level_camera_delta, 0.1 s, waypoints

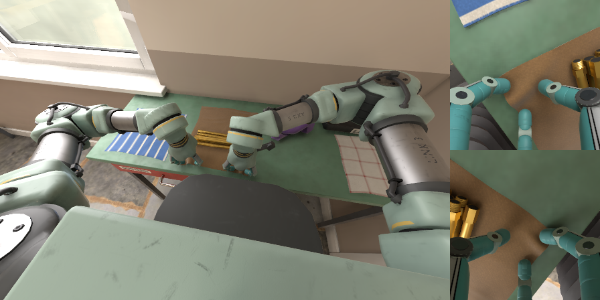R 58 491 259, 4 99 16, -24 17 -96, 43, tips 0 -29 147, 26 14 146, -26 15 146. L -132 491 293, 1 99 17, 6 -17 98, 42, tips 0 27 147, 26 -14 146, -26 -15 146. Base. Head 10 56. Camera 1248, 0 83 56, 100 0 0

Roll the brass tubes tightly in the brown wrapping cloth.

R495502498500500500494t500505500i497499501m503499501 L503502497500501500493t500495500i498500501m503502501 B500499500 E498500
